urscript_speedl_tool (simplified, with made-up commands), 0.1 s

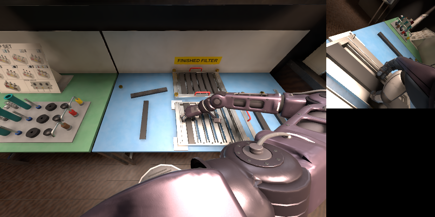R 141 536 285, 2 100 6, -100 2 1, 36, tips 12 15 104, 20 64 105, 5 64 106, -9 34 54, -18 33 48. Base. Head -20 56. Camera 574, 0 83 56, 100 0 0

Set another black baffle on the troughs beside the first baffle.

speedl(in_tool([-0.010, 0.087, -0.076, -0.02, 0.08, -0.01]), a=5)
rq_move(140)
set_thumb([0.000, 0.000, 0.000])
set_index([0.000, 0.000, 0.000])
set_middle([0.000, 0.000, 0.000])
set_ring([0.000, 0.000, 0.000])
set_little([0.000, 0.000, 0.000])
set_base([0.000, 0.000, 0.00])
set_head([0.00, 0.00])
